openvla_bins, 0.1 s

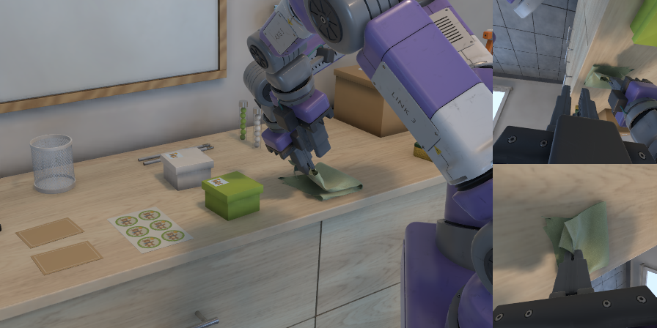R 118 3 1375, 37 67 64, 71 -65 27, 2. L 122 -33 1181, 34 67 66, -59 -40 70, 16. Camera 581, 1 -92 -38

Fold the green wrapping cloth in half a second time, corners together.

129 128 128 129 127 129 0 128 128 128 128 128 128 42
